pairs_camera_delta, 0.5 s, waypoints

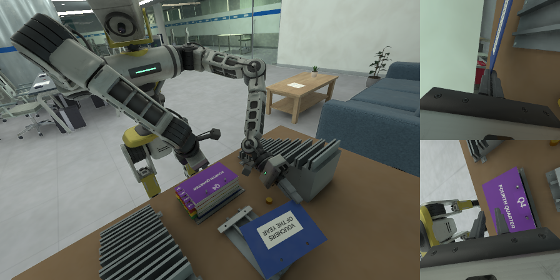R -28 74 626, 26 44 86, 51 70 -50, 22. L 242 167 524, 47 69 -55, -5 64 77, 2. Base. Camera 544, -11 -84 -54

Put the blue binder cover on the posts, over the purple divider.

R: position x=+0 y=+0 z=+0 | L: position x=-54 y=-67 z=+40 rotation rx=-10.1 ry=-1.0 rz=-7.2 grip=-2 | base forward=+1 left=+0 turn_left=+0.0
